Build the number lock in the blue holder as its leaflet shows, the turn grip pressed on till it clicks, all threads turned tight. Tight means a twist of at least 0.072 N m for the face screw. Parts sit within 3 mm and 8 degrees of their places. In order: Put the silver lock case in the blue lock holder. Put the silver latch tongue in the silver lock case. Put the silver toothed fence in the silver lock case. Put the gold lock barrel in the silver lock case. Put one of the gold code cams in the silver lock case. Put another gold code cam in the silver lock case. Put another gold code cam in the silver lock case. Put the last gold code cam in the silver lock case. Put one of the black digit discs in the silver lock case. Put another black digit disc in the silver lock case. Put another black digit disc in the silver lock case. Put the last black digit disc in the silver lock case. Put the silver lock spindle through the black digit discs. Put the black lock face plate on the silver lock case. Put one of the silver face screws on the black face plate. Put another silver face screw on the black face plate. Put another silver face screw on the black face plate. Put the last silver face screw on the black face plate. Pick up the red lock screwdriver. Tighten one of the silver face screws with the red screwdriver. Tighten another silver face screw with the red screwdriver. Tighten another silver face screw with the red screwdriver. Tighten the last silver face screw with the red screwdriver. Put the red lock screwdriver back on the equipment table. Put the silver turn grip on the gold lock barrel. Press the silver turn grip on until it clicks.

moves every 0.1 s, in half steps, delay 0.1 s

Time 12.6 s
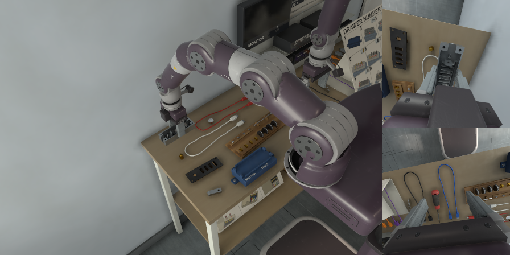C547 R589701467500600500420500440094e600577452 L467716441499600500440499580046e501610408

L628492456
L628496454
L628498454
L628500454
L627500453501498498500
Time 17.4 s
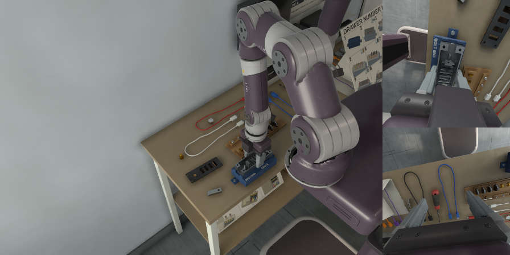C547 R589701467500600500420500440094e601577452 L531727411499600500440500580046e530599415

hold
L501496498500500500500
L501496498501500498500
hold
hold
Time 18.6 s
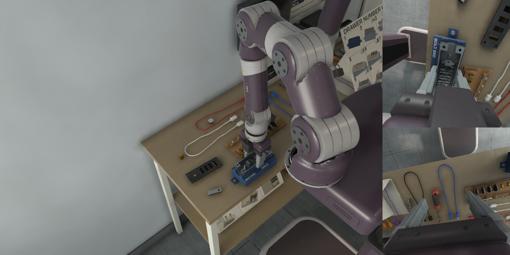C547 R589701467500600500420500440094e601577452 L531727411499600500440500580046e530599416

L503498497
hold
L503498499
hold
L504500499
L503500499
L501498498
hold
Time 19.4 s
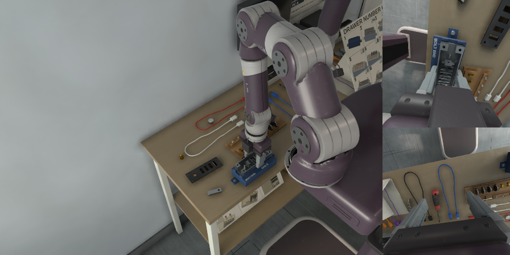C547 R589701467500600500420500440094e601577452 L531727411499600500440500580046e530599416

L503498499
hold
hold
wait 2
L503500499
hold
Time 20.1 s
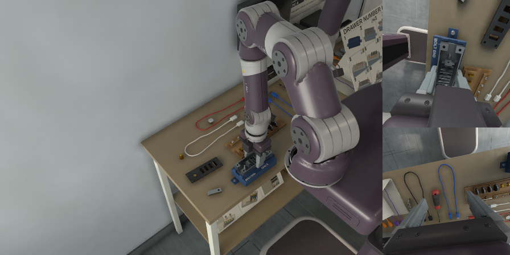C547 R589701467500600500420500440094e601577452 L531727411500600500440500580046e530599416

L503502499
hold
hold
hold
L503500499
L502500501
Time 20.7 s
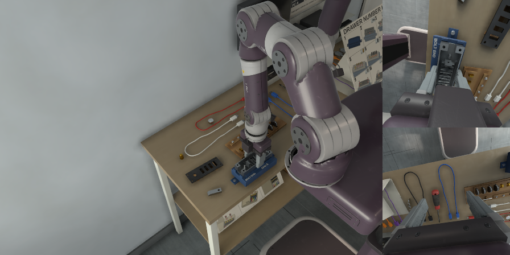C547 R589701467500600500420500440094e601577452 L531727411500600500440500580046e530599416

hold
L503500499
L504500495
L503500497
L503500499
L504500499
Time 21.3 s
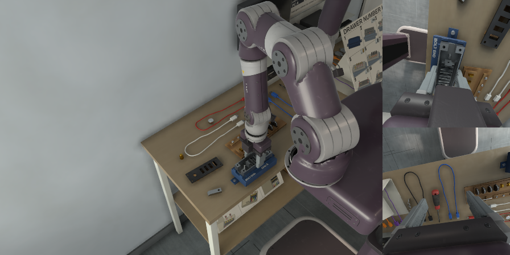C547 R589701467500600500420500440094e601577452 L531727411500600500440500580046e530599415

hold
L503500499
L499500496
L501500498
L503500499
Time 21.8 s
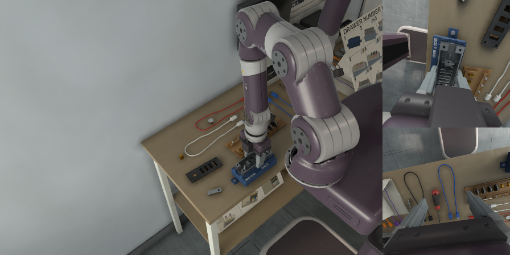C547 R589701467500600500420500440094e601577452 L531727411500600500440500580046e529599415

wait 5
L503502499
hold
hold
L501496498
hold
hold
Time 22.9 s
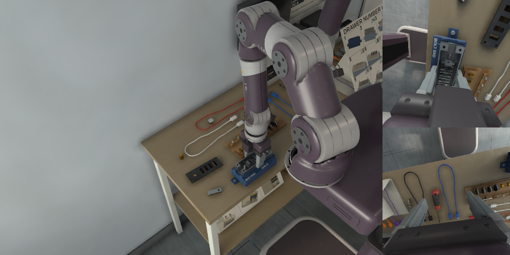C547 R589701467500600500420500440094e601577452 L531727411500600500440500580046e529599415

hold
L501498498500500500510
hold
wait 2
L501498498
L503490499
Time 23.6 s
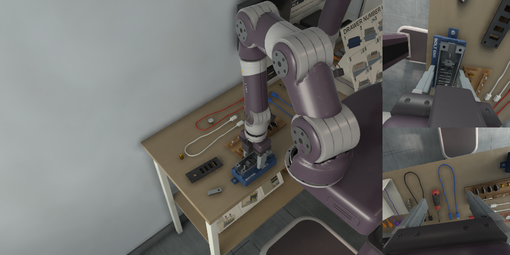C547 R589701467500600500420500440094e601577452 L531727411500600500440500580056e529599415

L501480498
L497470497500502500500
L485468488500502500480
L466476477500504500500
L443488463500510500500
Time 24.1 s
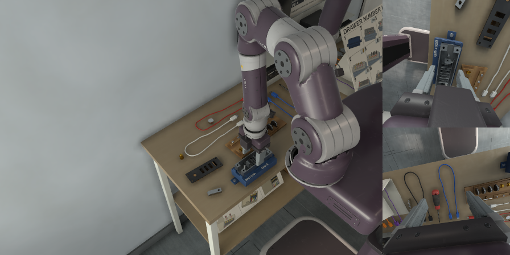C547 R589701467500600500420500440094e601577452 L529721409500600500441500581039e529594413

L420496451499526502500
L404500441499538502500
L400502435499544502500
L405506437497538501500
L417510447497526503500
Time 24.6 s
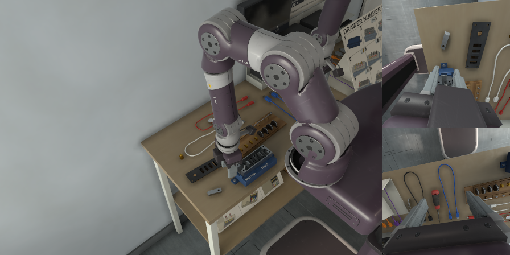C547 R589701467500600500420500440094e601577452 L507720395501600501466499594036e509592397

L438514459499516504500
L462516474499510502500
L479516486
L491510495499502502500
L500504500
